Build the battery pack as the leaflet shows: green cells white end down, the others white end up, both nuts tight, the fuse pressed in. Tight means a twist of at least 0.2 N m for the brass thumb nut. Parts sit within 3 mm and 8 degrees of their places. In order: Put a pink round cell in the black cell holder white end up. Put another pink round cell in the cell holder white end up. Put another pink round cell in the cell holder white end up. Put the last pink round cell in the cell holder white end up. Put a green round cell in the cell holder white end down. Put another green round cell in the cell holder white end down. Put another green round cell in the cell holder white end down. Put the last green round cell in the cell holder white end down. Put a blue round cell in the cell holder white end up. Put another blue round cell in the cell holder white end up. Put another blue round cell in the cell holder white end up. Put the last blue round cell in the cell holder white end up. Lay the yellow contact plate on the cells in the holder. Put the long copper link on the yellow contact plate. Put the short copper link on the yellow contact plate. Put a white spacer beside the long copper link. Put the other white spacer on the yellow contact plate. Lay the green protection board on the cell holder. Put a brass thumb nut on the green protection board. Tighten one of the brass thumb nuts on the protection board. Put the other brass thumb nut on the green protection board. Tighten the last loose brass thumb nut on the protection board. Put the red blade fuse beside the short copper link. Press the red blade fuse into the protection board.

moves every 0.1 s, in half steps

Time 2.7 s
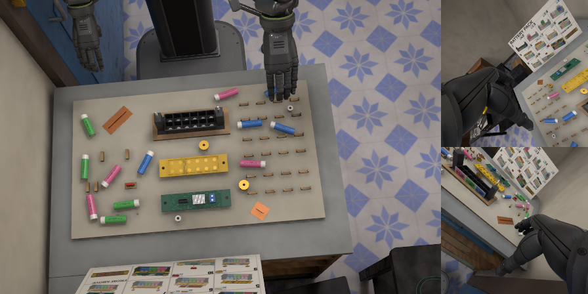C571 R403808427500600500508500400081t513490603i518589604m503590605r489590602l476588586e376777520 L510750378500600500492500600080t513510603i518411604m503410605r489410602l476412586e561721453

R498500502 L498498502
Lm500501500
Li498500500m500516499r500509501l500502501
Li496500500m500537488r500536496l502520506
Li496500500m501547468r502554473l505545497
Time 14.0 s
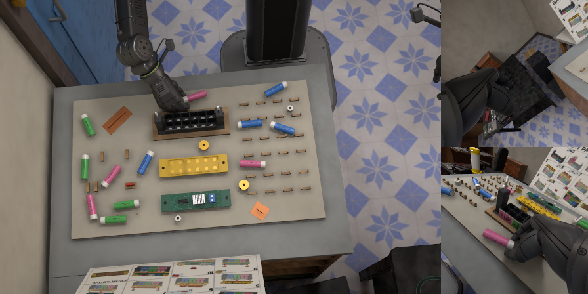C571 R455834402536592513533500406010t513523605i513556605m505537562r491534556l482533550e427770488 L593753370500600499493501600013t513479605i513442605m505464563r492466556l482467550e647721445

Rt500505500
Rt500505500i501496500
Rt500499500i500498500
Rt500502499m500500499r500500499l501500499
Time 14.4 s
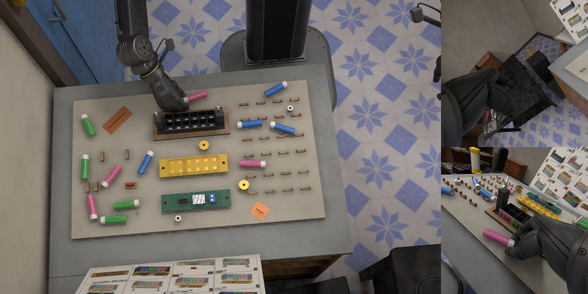C571 R455834402536592513533500406008t513525605i513554605m505537562r491534556l482533550e427770488 L593753370500600499493501600013t513479605i513442605m505464563r492466556l482467550e647721445

R502496502m500500498r500500498
R500490502t500505499i500497499l500500498
R500480502m500500498r500500498
R500470502
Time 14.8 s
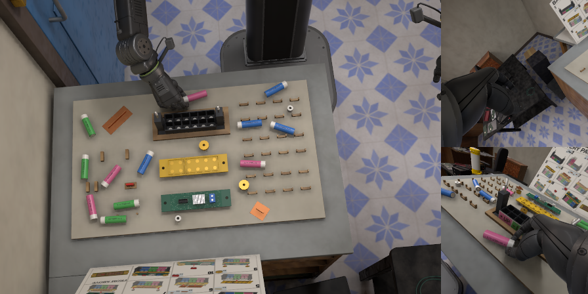C571 R455832402536592513533500406006t513526604i513553605m506537560r491534554l482533548e427769488 L593753370500600499493501600013t513479605i513442605m505464563r492466556l482467550e647721445

R500462502
R500458502
R500462502e493492507
R502470502
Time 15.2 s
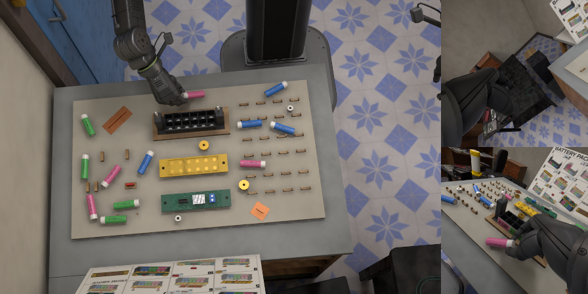C571 R455826402536592513533500406006t512526604i513554605m506537560r491534553l482533548e425767489 L593753370500600499493501600013t513479605i513442605m505464563r492466556l482467550e647721445

R500480500
hold
hold
hold
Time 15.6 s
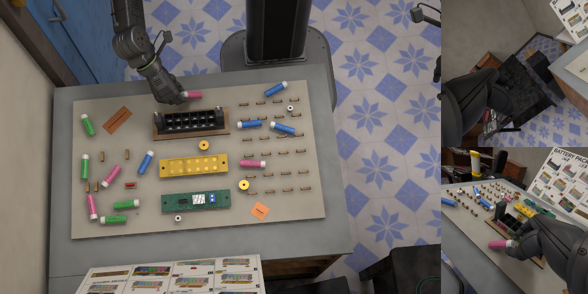C571 R455824402536592513533500406006t512526604i513554605m506537560r491534553l482533548e425767490 L593753370500600499493501600013t513479605i513442605m505464563r492466556l482467550e647721445

hold
Rt501508498i501492498
R502496502t502514496i502486496m500500498r500501498l501501498
R502484502t503520493i504481493m500500497r500500498
R502468502497498504500r500500498
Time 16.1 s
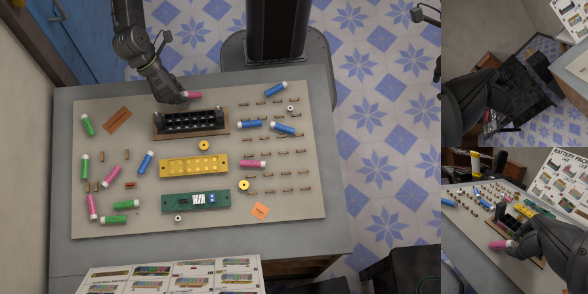C571 R455824402536592513533500406005t513527604i514552605m506537558r492534552l482534547e424767490 L593753370500600499493501600013t513479605i513442605m505464563r492466556l482467550e647721445

R509452498493494513500i503481493m500500497r500500498l500500498
R516442489489490524500i500481492r500500498
R530440479483484537500m500500498r500500498l500500498
R542442471476480548500t504519493m500500498r500501498
